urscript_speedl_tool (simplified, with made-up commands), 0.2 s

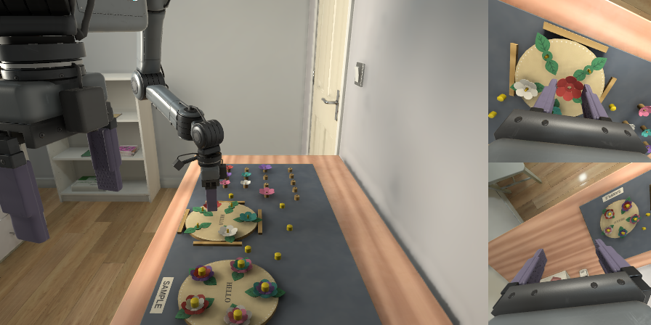R -175 157 297, 0 100 0, 30 0 96, 94. L -100 460 848, 0 100 1, -11 -1 99, 48. Base. Camera 530, 0 37 93, 100 1 0

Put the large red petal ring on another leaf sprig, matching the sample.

right: speedl(in_tool([0.000, 0.000, 0.000, 0.00, 0.00, 0.00]), a=5)
right: rq_move(0)
left: speedl(in_tool([0.109, -0.141, 0.020, 0.01, 0.02, 0.11]), a=5)
left: rq_move(125)
set_base([0.000, 0.000, 0.00])
